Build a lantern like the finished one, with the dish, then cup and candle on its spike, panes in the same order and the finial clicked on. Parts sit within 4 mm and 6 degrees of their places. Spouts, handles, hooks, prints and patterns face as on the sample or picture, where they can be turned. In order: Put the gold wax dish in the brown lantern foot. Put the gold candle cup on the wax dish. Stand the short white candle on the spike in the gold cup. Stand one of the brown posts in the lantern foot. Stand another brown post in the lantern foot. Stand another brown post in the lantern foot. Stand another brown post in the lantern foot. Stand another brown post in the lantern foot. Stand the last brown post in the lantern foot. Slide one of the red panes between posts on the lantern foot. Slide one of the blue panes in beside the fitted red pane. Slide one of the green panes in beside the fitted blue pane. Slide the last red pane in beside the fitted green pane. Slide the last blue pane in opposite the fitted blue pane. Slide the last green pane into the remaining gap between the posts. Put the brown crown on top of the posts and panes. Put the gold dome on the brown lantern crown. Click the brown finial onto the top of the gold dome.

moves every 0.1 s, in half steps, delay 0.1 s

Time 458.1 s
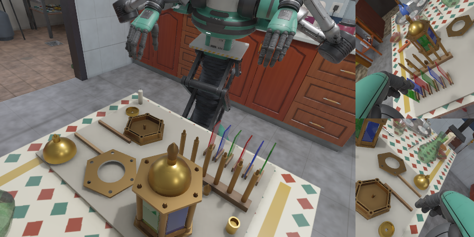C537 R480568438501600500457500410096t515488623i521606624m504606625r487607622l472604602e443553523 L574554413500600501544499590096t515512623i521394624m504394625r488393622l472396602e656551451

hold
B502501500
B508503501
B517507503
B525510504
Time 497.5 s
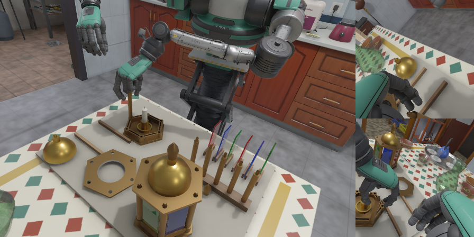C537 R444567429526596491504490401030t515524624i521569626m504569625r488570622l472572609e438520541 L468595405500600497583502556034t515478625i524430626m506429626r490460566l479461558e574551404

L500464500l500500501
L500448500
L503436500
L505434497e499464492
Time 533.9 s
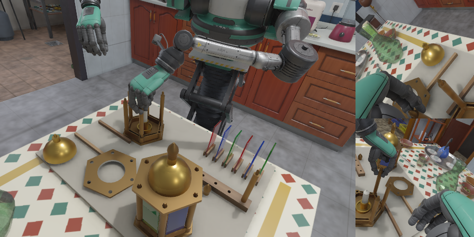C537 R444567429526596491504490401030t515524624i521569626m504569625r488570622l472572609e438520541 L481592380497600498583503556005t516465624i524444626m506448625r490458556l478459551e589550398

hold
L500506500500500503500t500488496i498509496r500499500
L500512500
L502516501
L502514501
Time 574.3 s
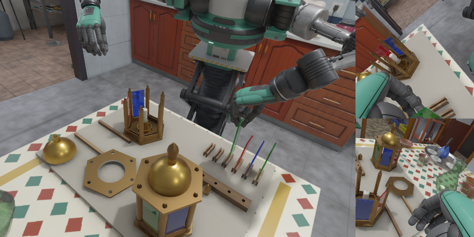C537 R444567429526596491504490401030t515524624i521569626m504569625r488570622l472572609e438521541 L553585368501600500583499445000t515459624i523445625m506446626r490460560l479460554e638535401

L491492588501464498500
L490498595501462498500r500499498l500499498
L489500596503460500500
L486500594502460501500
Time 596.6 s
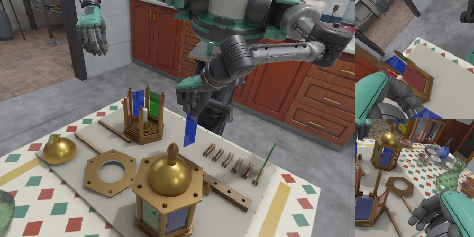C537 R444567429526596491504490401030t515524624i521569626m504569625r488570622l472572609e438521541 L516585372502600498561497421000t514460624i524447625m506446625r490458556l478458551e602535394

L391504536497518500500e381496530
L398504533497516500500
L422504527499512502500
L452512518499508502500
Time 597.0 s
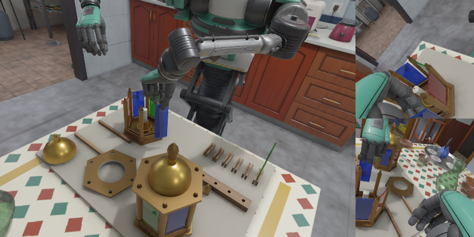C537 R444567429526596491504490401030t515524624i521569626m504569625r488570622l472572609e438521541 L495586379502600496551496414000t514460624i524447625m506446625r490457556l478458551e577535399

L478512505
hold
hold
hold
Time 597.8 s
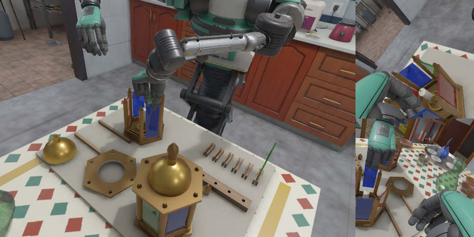C537 R444567429526596491504490401030t515524624i521569626m504569625r488570622l472572609e438521541 L490588382501600497548496413000t514460624i524447625m506446625r490457556l478458551e568536404

L492502517510498503500
L493504515507498503500
L498506509
L499504504
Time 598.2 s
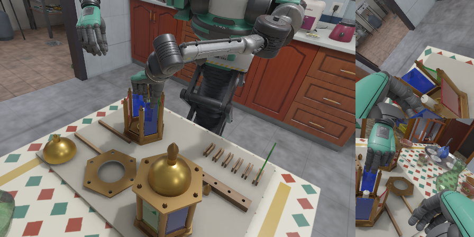C537 R444567429526596491504490401030t515524624i521569626m504569625r488570622l472572609e438521541 L489589384500600502549502413000t514460624i524447625m506446625r490457556l478458551e567537404

hold
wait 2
L500500500
L502502501500498500500
L502506501
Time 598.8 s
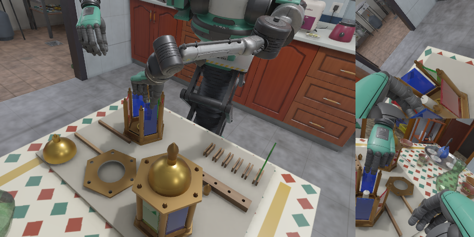C537 R444567429526596491504490401030t515524624i521569626m504569625r488570622l472572609e438521541 L488590385499600502549502413000t514460624i524447625m506446625r490457556l478458551e568538404

L500510500
L500514500
L500518500
L500518500
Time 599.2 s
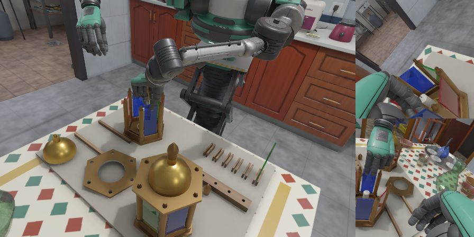C537 R444567429526596491504490401030t515524624i521569626m504569625r488570622l472572609e438521541 L488592385499600502550502413000t514460624i524447625m506446625r490457556l478458551e568539404

L500516500
L502510501
hold
hold
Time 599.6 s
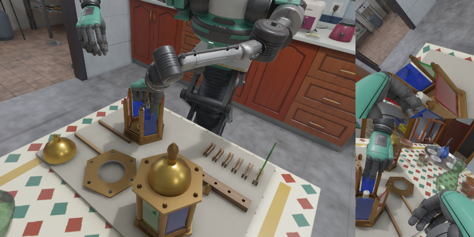C537 R444567429526596491504490401030t515524624i521569626m504569625r488570622l472572609e438521541 L488595385499600502550502413000t514460624i523447625m506446625r490457556l478458551e567540405

hold
Lt500493498i499505498m500504498
Lt500501500i500501500m500501500
Li500499500m500499500
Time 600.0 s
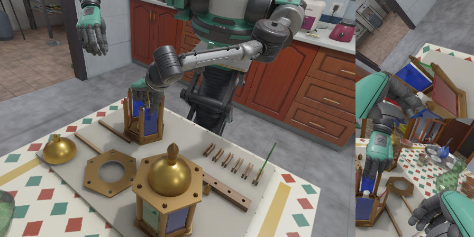C537 R444567429526596491504490401030t515524624i521569626m504569625r488570622l472572609e438521541 L488595385499600502550502413000t514461624i524447625m506446625r490457556l478458551e567540405

Lt500501500i500498500m500498500
Lt500501500i500497500m500497500
hold
hold
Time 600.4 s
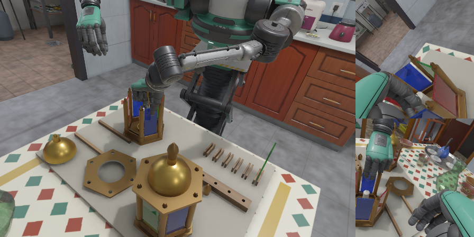C537 R444567429526596491504490401030t515524624i521569626m504569625r488570622l472572609e438521541 L489595385500600502550502413004t514463624i524444625m506443625r490457556l478458551e567540405

Li500498500r500500503l501502502
L500492500t501501500r500501504l500501503
L500478500r500502507l500502506
L500458500m500499500r500501504l500500504
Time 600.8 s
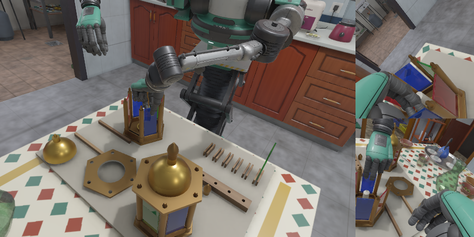C537 R444567429526596491504490401030t515524624i521569626m504569625r488570622l472572609e438521541 L489594385499600502550502413007t515464624i524442626m506443625r490458559l478460554e568539404

L503438500r500500504l500500502
L517438495500498500500r500500502l500500502e529470480
L543456486500494500500r500500502e560478467
L573480477500490500500r500500502
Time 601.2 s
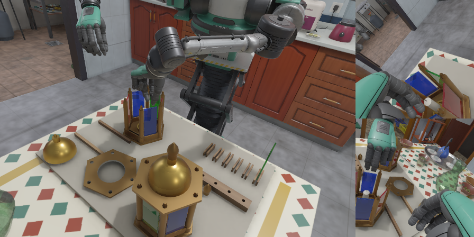C537 R444567429526596491504490401030t515524624i521569626m504569625r488570622l472572609e438521541 L489584384499600502551502414008t515464624i524442626m506442625r490459564l478460557e570535402

L596496467500486500500l501500501
L610508463501486498500r500501501
L613512463501484498500e616508481
L611510464500484500500l500501501e614502489
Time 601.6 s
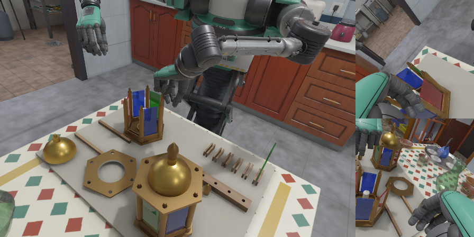C537 R444567429526596491504490401030t515524624i521569626m504569625r488570622l472572609e438521541 L510583377499600501559501419008t515464624i524442626m506442625r490460566l479460559e598536394

L610510463500484500500e607502499
L611512461500486500500e597506507
L611510461500486500500e591504512
L611510461500484497500e586504518
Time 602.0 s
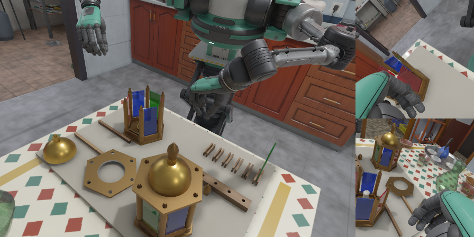C537 R444567429526596491504490401030t515524624i521569626m504569625r488570622l472572609e438521541 L530585370499600501567501425008t515464624i524442626m506442625r490460566l478461560e614537394

L610510463500484497500e579500520
L611510461500484500500e574498524
L611512461500486500500e568500527
L607510463498486499500e559498525
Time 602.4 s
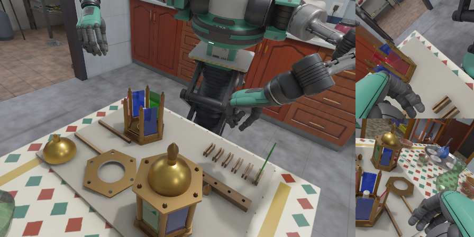C537 R444567429526596491504490401030t515524624i521569626m504569625r488570622l472572609e438521541 L553587362499600500575501433008t515464624i524442626m506442625r490460566l478461560e631537398

L602512467500486497500e551500526
L580510472501488498500e535496518
R500498500 L549512483500492500500e520498511
L522512492
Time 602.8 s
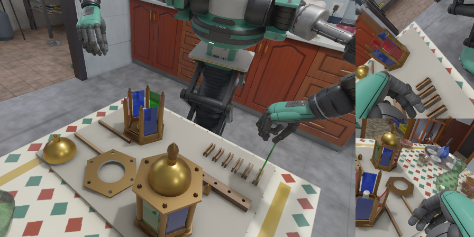C537 R444567429526596491504490401030t515524624i521569626m504569625r488570622l472572609e438521541 L575590355499600500581501442008t515464624i524442626m506442625r490460566l478461560e643537404

hold
hold
hold
hold
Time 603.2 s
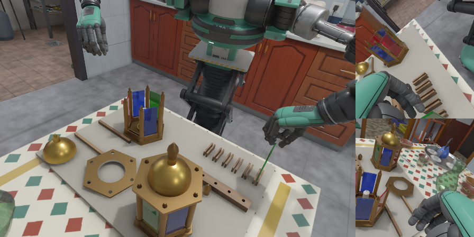C537 R444567429526596491504490401030t515524624i521569626m504569625r488570622l472572609e438521541 L576591354499600500582500442008t515464624i524442626m506442625r490460566l478461560e643537404

L496510502
L495522503500502497500
L496530502
L497526500
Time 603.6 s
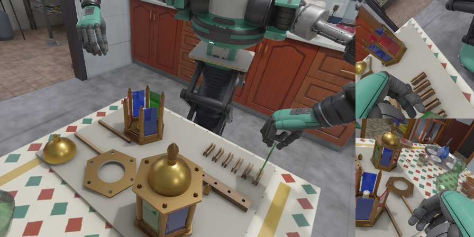C537 R444567429526596491504490401030t515524624i521569626m504569625r488570622l472572609e438521541 L575595355501600500581499441008t515464624i524442626m506442625r490460566l478461560e642538404

L497516500
hold
L500500500
hold
Lt500498500i500503500m500503500
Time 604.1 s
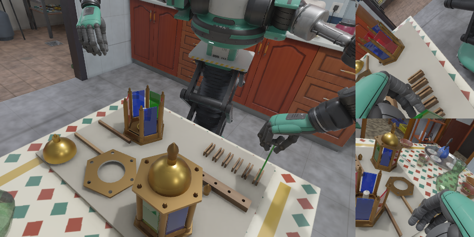C537 R444567429526596491504490401030t515524624i521569626m504569625r488570622l472572609e438521541 L575597355501600500581499441008t515464624i524442626m506442625r490460566l478461560e642539403

Lt500496500i500505500m500505500
Lt500496500i500506500
Lt500496500i500505500m500505500
Lt500496499i499502499m500502499
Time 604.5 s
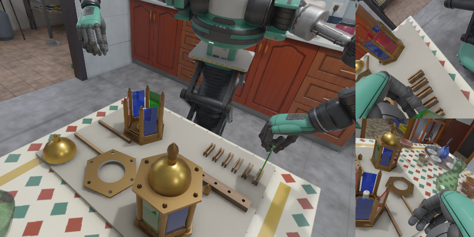C537 R444567429526596491504490401030t515524624i521569626m504569625r488570622l472572609e438521541 L575597355501600500581499441002t515462625i524446626m506446626r490460566l478461560e642539403

Lt501489496i498504497m500504497r500499498l501499498
Lt502483493i498507496m500506496r500500497
Lr500500497l501500497
L502496501t502484494i498509497m499508496r500500497l501500497
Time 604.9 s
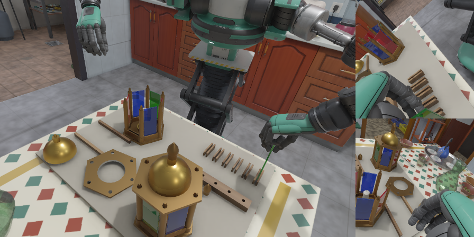C537 R444567429526596491504490401030t515524624i521569626m504569625r488570622l472572609e438521541 L575597355501600500581499441000t515460624i523446625m506446625r490460564l479460558e642539403

L502484501i498509497r500500497
L500468500r500500497l500500498
L497448500r500500497l500500498
L492434504500496500500
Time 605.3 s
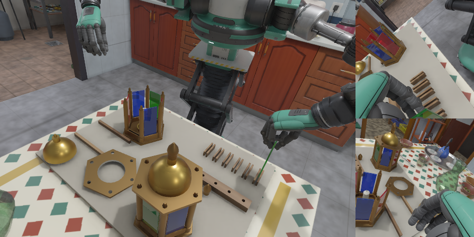C537 R444567429526596491504490401030t515524624i521569626m504569625r488570622l472572609e438521541 L575591355501600500581499441000t515460624i523447625m506446625r491460560l479460554e642537404

L470434509500486500500r500499497l500499498
L446444516503474500500
L427456520502466501500e498480496
L417466523500462500500r499499499l500499499e497484497
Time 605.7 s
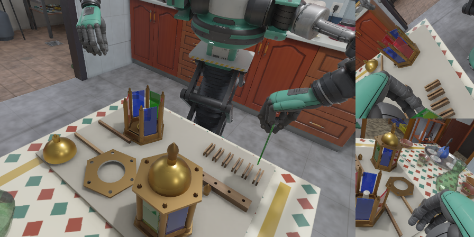C537 R444567429526596491504490401030t515524624i521569626m504569625r488570622l472572609e438521541 L567580357501600500588500452000t515460624i524447625m506446625r491459557l479460552e643535403

L413470525500460500500e492488494
L411470523502458501500e488488493
L413472525502458501500r500499499l500499499
L411468523499458502500
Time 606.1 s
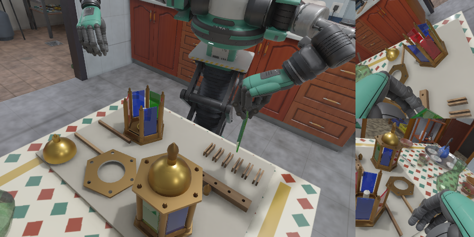C537 R444567429526596491504490401030t515524624i521569626m504569625r488570622l472572609e438521541 L550574361501600501598499479000t515460624i524447625m506446625r490458557l478459552e641532402

L413474525500458500500
L414472523500458500500
L414472523502460501500
L411470523500460503500e447466483
